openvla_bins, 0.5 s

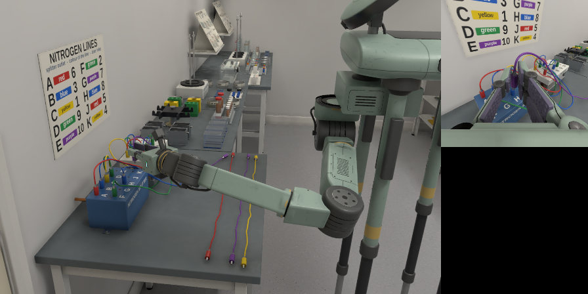R -239 13 1149, -68 -18 71, 73 -25 63, 12. Base. Camera 1443, 1 -92 -38

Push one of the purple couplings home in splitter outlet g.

94 143 144 140 37 103 1 128 128 128
